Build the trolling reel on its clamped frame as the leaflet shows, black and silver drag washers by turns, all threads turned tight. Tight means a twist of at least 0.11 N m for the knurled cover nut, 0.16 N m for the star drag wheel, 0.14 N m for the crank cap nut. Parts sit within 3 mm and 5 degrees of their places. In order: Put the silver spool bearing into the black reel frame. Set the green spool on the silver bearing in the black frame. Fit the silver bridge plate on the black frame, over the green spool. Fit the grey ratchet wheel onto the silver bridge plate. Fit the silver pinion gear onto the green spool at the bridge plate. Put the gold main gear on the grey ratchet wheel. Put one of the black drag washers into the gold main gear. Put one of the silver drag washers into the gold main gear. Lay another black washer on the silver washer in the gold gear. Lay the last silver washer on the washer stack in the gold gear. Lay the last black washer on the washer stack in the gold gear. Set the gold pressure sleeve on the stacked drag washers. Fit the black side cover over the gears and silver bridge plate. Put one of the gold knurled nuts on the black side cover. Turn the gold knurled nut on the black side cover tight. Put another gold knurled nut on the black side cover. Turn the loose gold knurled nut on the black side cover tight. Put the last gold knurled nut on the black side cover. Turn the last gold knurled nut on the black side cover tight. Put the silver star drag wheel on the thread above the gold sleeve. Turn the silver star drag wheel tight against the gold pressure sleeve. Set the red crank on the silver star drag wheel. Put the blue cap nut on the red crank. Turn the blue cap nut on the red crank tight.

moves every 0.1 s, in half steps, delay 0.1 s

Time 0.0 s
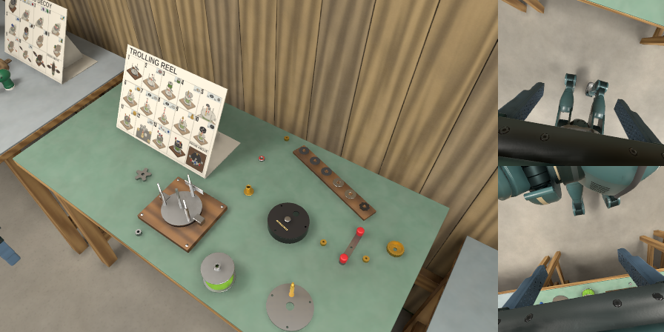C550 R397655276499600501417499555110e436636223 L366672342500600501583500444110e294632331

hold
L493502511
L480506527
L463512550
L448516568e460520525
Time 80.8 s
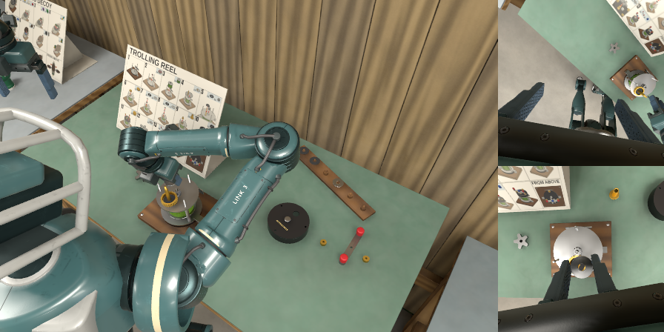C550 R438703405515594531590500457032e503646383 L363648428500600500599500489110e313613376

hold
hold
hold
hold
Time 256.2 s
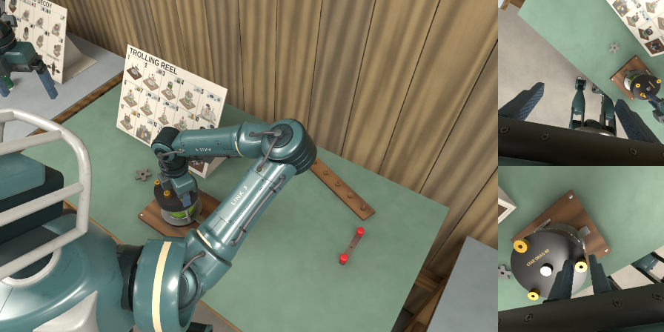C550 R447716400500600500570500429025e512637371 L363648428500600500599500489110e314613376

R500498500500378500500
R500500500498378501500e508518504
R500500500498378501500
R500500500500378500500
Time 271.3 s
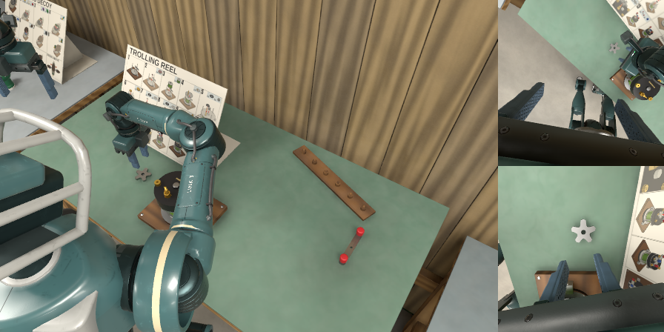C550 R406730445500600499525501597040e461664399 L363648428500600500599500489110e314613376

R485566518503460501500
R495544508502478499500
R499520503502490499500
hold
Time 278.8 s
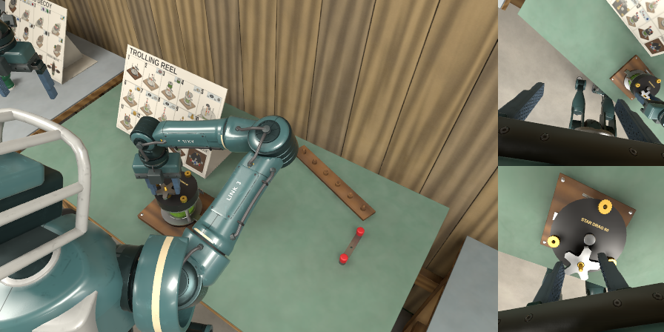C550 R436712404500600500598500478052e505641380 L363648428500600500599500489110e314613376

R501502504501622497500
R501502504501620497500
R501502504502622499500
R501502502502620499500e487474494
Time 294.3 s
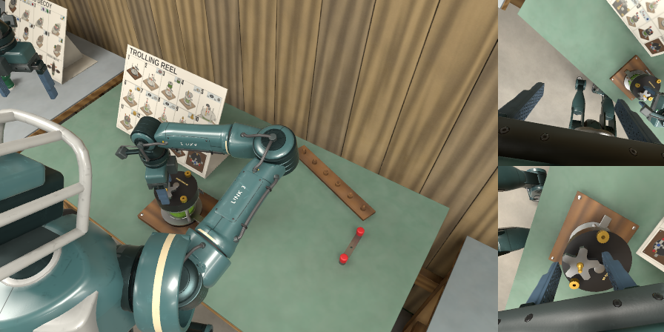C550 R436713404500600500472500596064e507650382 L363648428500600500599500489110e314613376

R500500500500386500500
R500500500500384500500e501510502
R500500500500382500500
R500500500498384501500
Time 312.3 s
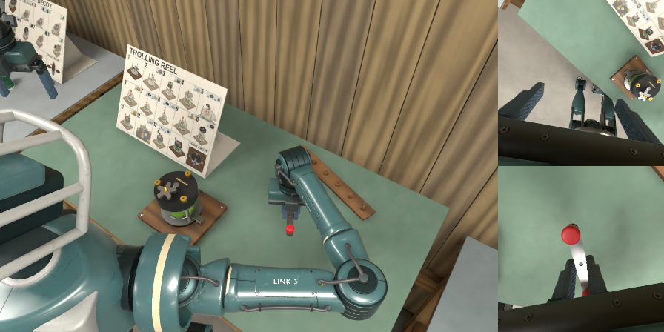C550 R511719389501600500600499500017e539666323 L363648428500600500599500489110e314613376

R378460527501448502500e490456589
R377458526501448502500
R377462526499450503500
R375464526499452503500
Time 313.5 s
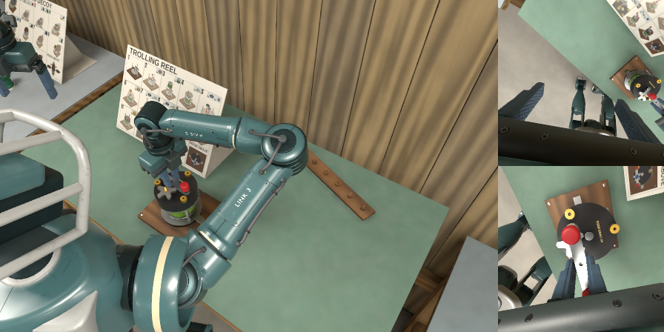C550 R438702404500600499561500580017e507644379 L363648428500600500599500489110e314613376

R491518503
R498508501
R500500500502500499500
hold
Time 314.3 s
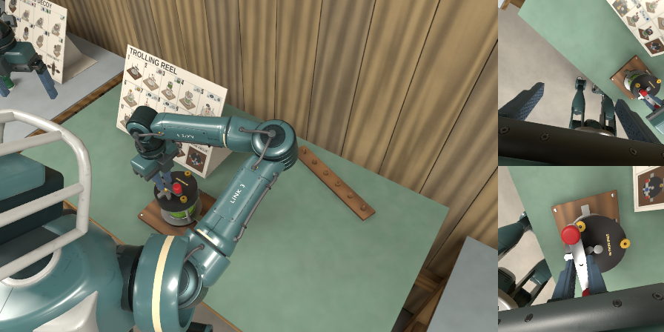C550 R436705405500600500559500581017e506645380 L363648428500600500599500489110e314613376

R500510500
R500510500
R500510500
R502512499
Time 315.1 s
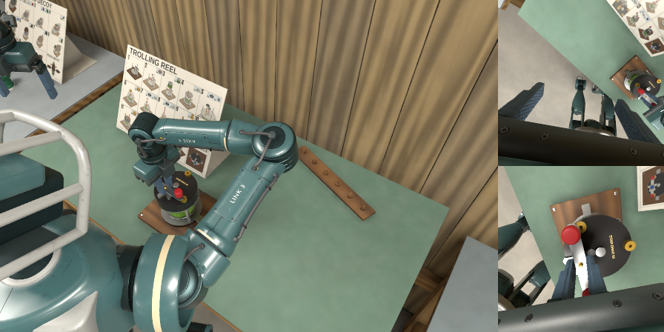C550 R436710404500600500559500581017e506647381 L363648428500600500599500489110e314613376

hold
R500502500498500501516
hold
hold
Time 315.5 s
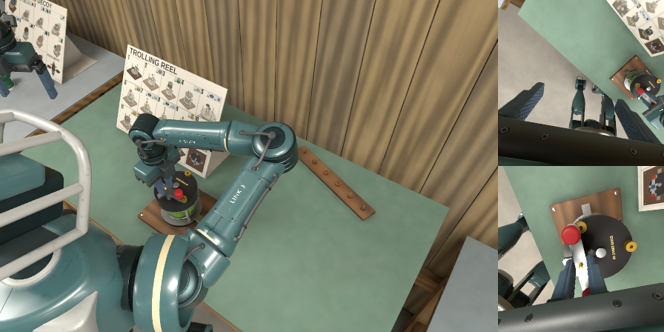C550 R436710404500600500559500581027e506647381 L363648428500600500599500489110e314613376

hold
R500496500
R503474501500498500500
R508450499500494500500
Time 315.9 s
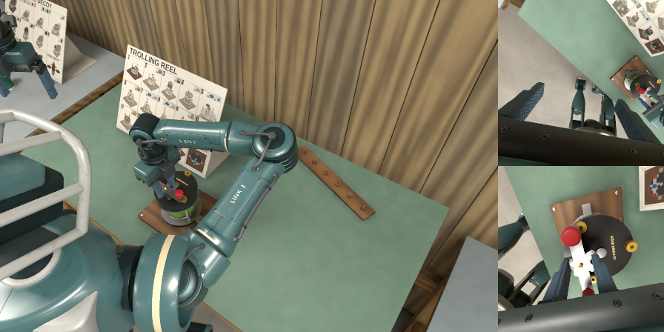C550 R436710404500600499559501581033e506646381 L363648428500600500599500489110e314613376

R530440489500490500500
R557444475499484503500
R585462458499476503500
R605480443497470503500e587518405
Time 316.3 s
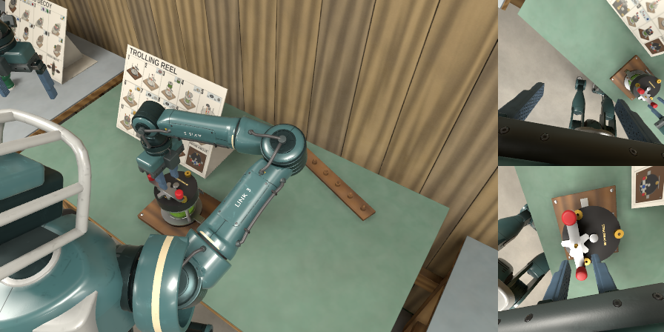C550 R444698401499600499551501586033e517645371 L363648428500600500599500489110e314613376

R612498434497466503500e585532390
R612508427497462503500e581546377
R609518424496456506500e569558368
R606524423496454506500
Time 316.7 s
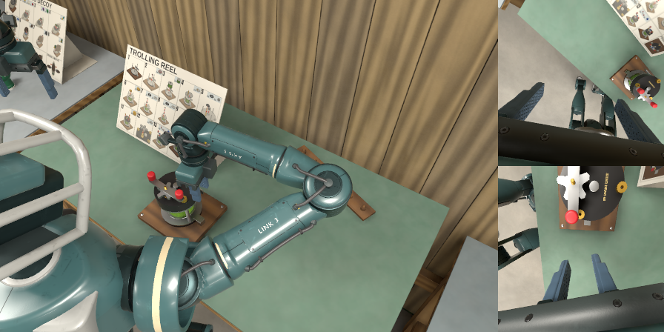C550 R467698387496600498527503596033e534654345 L363648428500600500599500489110e314613376

R605530419498454505500
R603534415498454505500
R599538415498452505500
R597538416498452507500e477568351
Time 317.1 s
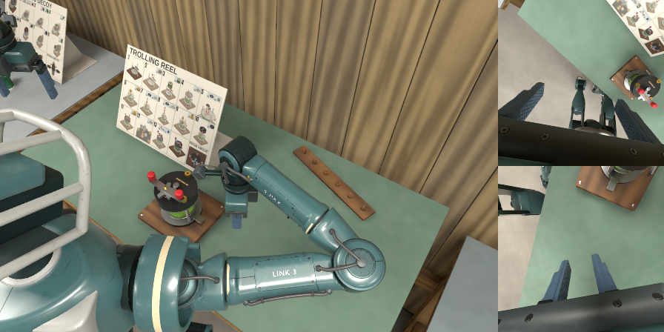C550 R489704370492600495494505600033e539668313 L363648428500600500599500489110e314613376

R594542414498454507500e462558354
R590544414498458507500e448522357
R589548410498460507500e437482368
R588550408500462506500e431452380
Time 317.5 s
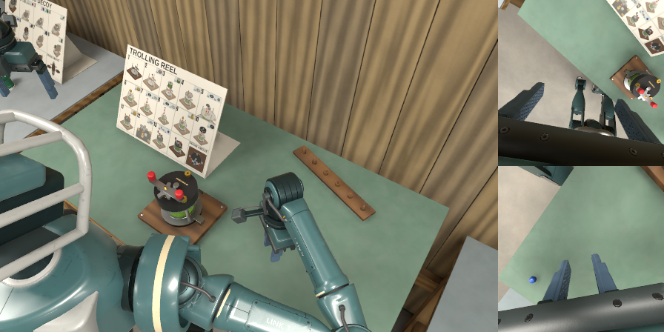C550 R509713353488599492462503593033e529674282 L364648428500600500599500489110e314613376

R588550408499464504500e435452404
R587550411501468504500e440472428
R582556410501476504500e448494445
R576562411501484502500e454502455
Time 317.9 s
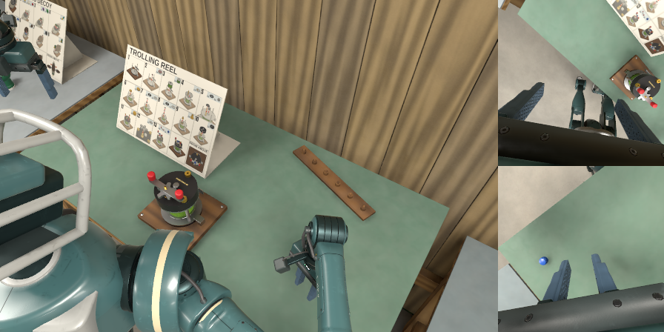C550 R527724334486599490441500581033e516668265 L363648428500600500599500489110e314613376

R567564420e465504468
R553560434e478506480
R535550457e488510491 Le500502500
R519538476e494508496
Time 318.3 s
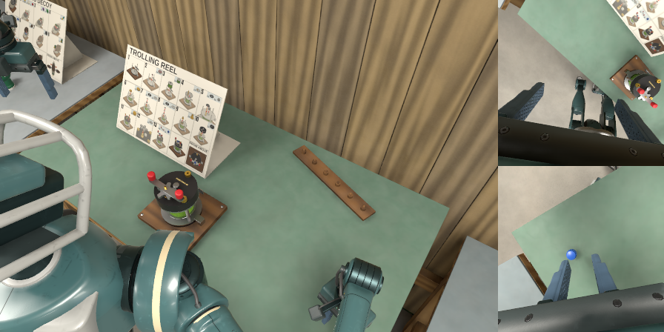C550 R540736318486598490437499578033e510669260 L363648428500600500599500489110e314613376

R507522491e501504502
Re501504502
R501500502
hold
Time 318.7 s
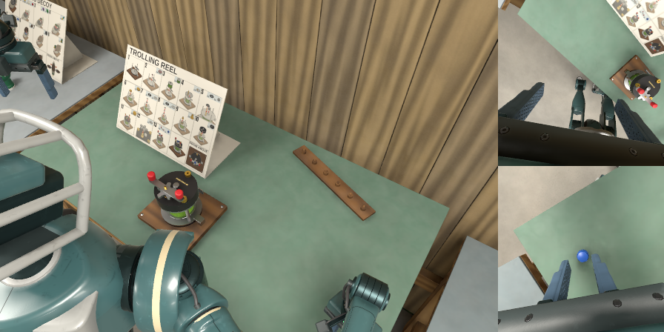C550 R541740316487599490437500578033e510670260 L363648428500600500599500489110e314613376

R498504501
R496518501
R494534500
R496540501
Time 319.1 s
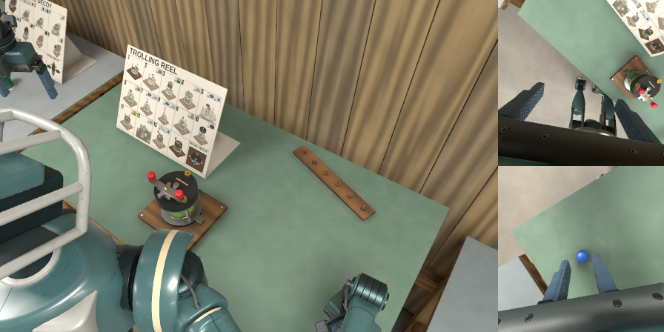C550 R541743316487599489437500578033e510670261 L363648428500600500599500489110e314613376

R500534500
R500518500e506494504
hold
R500500500
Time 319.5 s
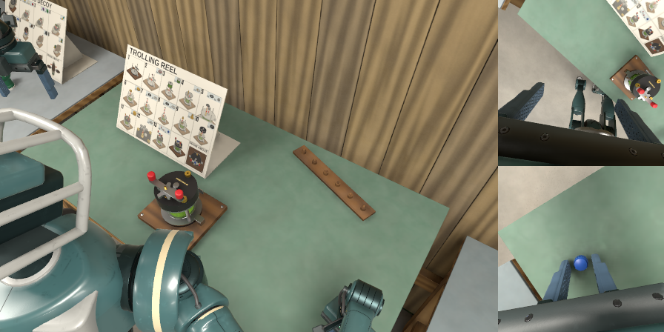C550 R541749316487599489437500578033e512670261 L363648428500600500599500489110e314613376

hold
R500500500498500501481
hold
hold
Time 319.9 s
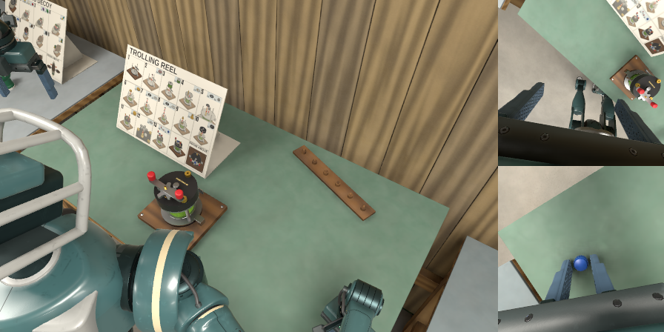C550 R540748316486598489437500578022e512670262 L363648428500600500599500489110e314613376

hold
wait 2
R496478506500500500490
R490454514
R475438541502496499500
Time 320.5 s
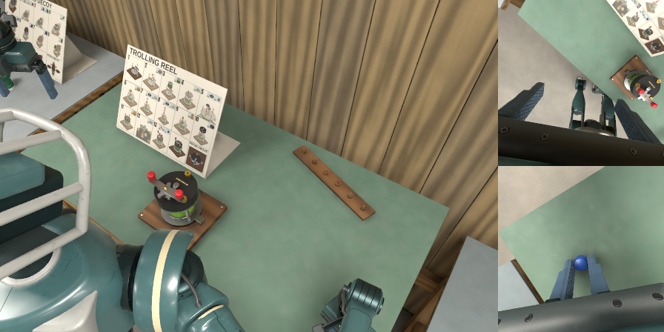C550 R540745317486598489437500578021e512668262 L364648428500600500599500489110e314613376

R458430566502492499500e521496516
R443432583502484499500e534502530
R435436590503474501500e546502543 Le502498499
R429442592504464501500e555504557
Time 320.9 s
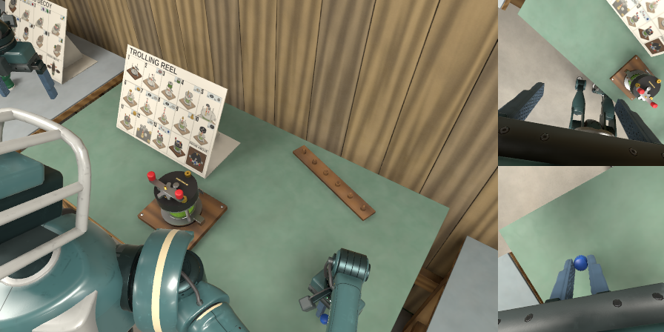C550 R530731331488599489431500572021e518667267 L363648428500600500599500489110e314613376

R426446589504460499500e560506570
R421446586504456499500
R416448586504450499500
R414452585504448499500
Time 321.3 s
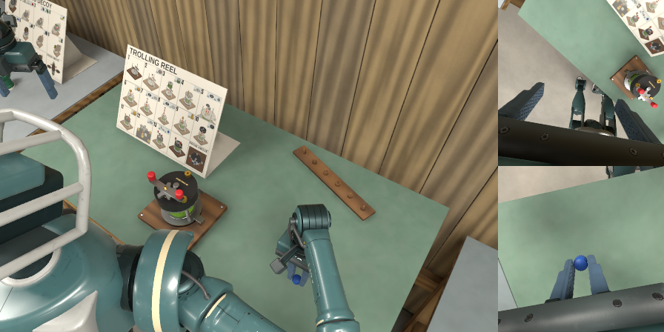C550 R514719350493599489412500548021e531668285 L363648428500600500599500489110e314613376

R411454582502446499500
R408454580502444499500
R407456579502444499500
R404460575500444500500
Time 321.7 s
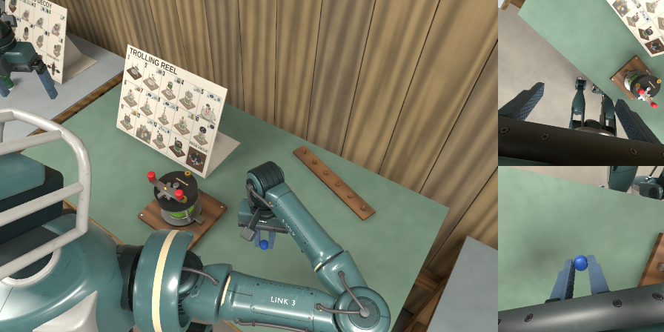C550 R495709367500599489400501509021e539667318 L363648428500600500599500489110e314613376

R401462572498444501500
R398466571497444499500e462472669
R398468571497446499500
R394470571497448499500e429458643
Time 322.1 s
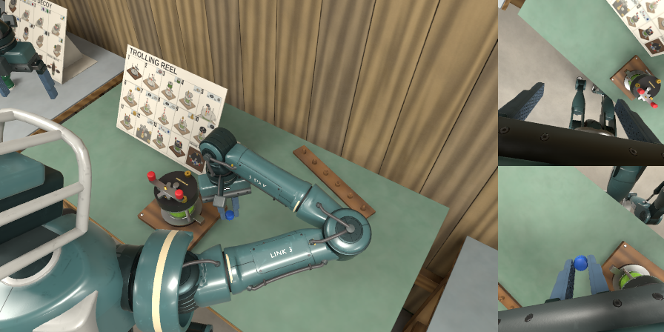C550 R474701382506599488405501468021e531662355 L364648428500600500599500489110e314613376

R392476567498450501500e415448623
R390484566497454499500e406446609
R392494565497460499500e401464596
R402510557498466501500e405486579
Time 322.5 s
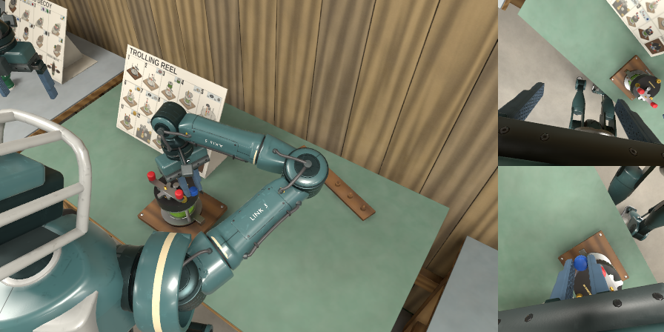C550 R451697395511599488422501438021e511652378 L363648428500600500599500489110e314613376

R417526547498474501500
R449534529498482501500
R476534515501490502500
R493524505501496502500
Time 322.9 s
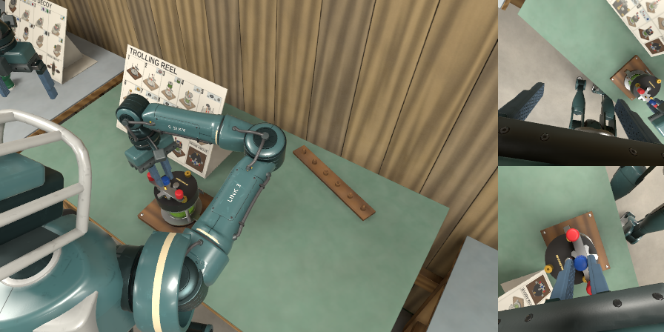C550 R436701404514598488434500425021e500654387 L363648428500600500599500489110e314613376

hold
hold
hold
R500508500
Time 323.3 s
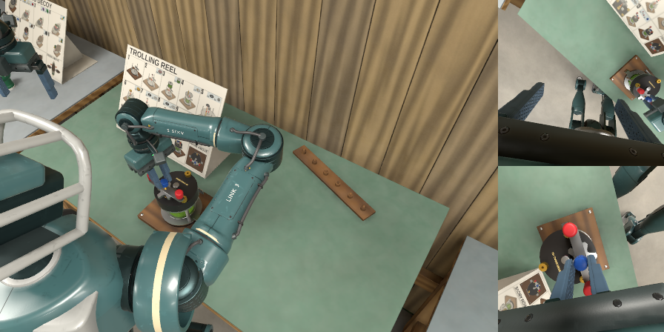C550 R436704404513598489434500425021e499654387 L363648428500600500599500489110e314613376

R500516500
R500520500
R500516500
R500508500
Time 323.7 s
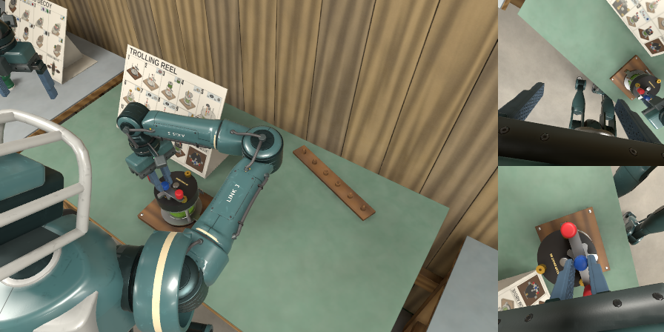C550 R436707404513598489434500425021e500656388 L363648428500600500599500489110e314613376

hold
hold
R501504502512500515510
R501504502523500528508
R500500500519500523500
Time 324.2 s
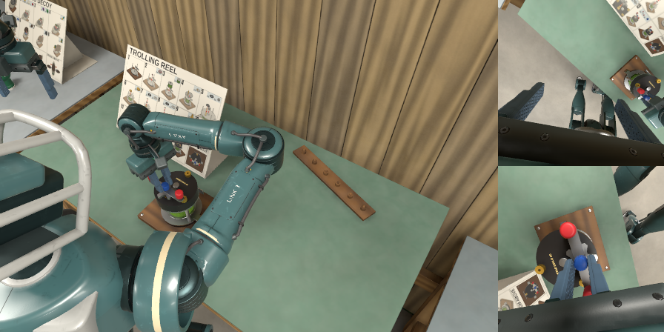C550 R436707404507600494434500425029e505658384 L363648428500600500599500489110e314613376

R500498500
hold
hold
hold
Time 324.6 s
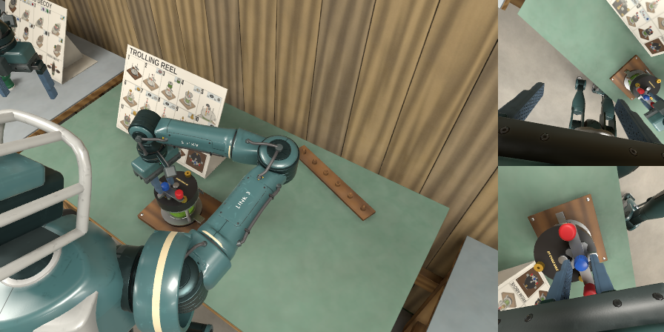C550 R436707404500600500434500424029e507658383 L363648428500600500599500489110e314613376

hold
hold
R500500500500548500488
R500500500502596499500e499486498
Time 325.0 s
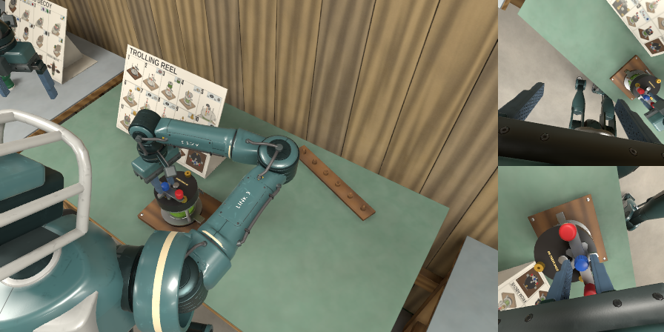C550 R436707404500600500432499426029e507658383 L363648428500600500599500489110e314613376

R500500500501620497500
R501500502500620500493
R501500502500620500500e499488498
R500500500500620500500
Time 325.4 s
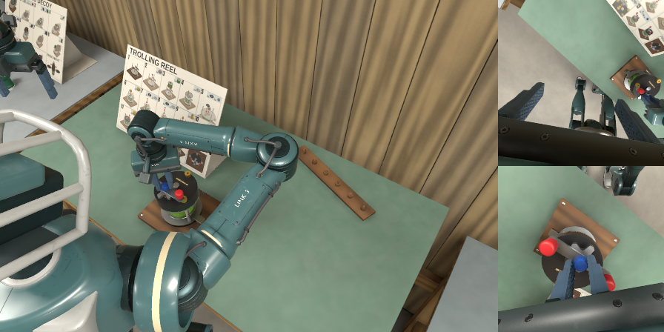C550 R436707404500600500400500502021e507655383 L363648428500600500599500489110e314613376

R500500500502620499500e499480496
R500500500502620499500
R501500502500620500500
R501500502500618500500
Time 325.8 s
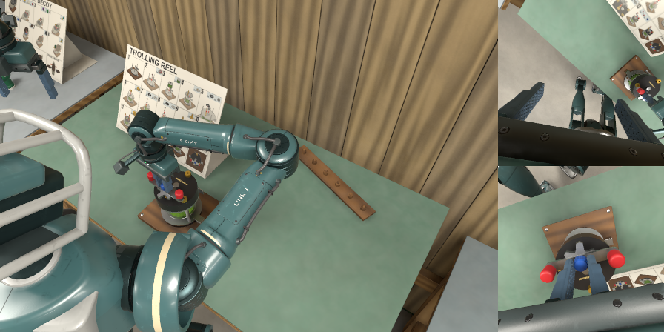C550 R436707404500600500437500578021e507652382 L363648428500600500599500489110e314613376

R501500502502620499500e499482496
R501500502502620499500
R501500502502622499500
R501500502502620499500e497482497
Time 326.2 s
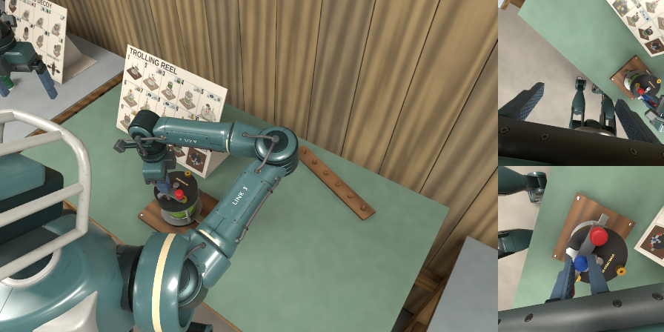C550 R436707404500600500519500598021e507649381 L363648428500600500599500489110e314613376

R501500502502620499500
R501500502502620499500
R501500502502620499500e494480496
R501502502502618499500
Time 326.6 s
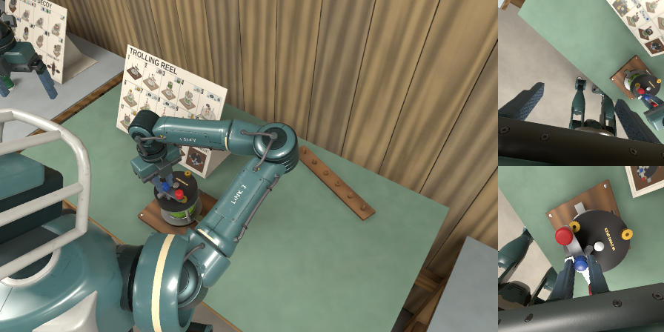C550 R436707404500600500588501548021e506646380 L363648428500600500599500489110e314613376

R501502502501618497500
R501502502499620498500e492476496
R501502504502620499500
R501502504502620499500
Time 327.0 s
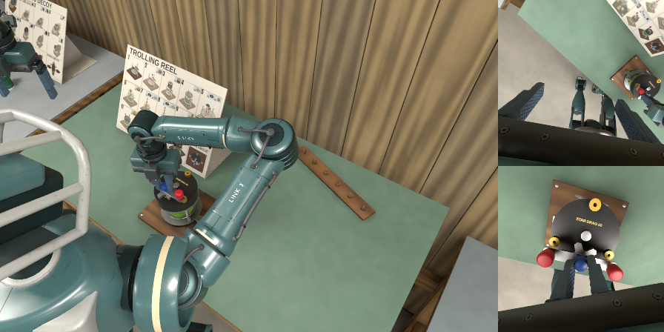C550 R436708404500600499594500465021e505641379 L363648428500600500599500489110e314613376

R501502504502620499500
R503502501500620500500e491476493
R503502501502620499500
R503502501501612497500
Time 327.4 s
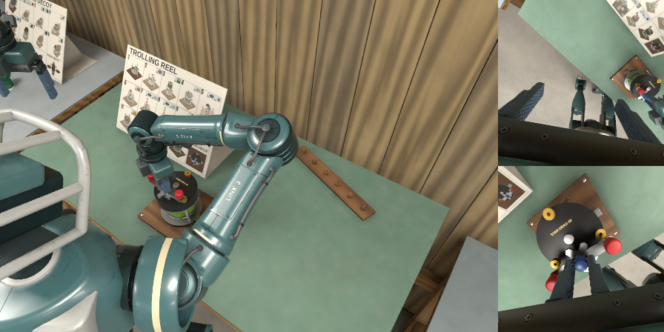C550 R436708404499600500534500406021e504637378 L363648428500600500599500489110e314613376

R503502501499572498500
R503502501500526500500
hold
hold
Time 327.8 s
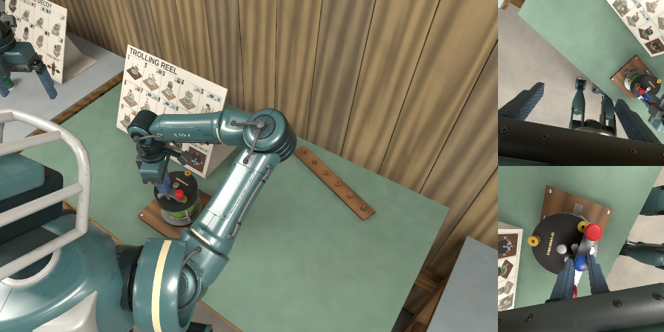C550 R436708404499600500491500400021e503635378 L363648428500600500599500489110e314613376

R500500500500500500500
hold
hold
hold
R503500501499452498510
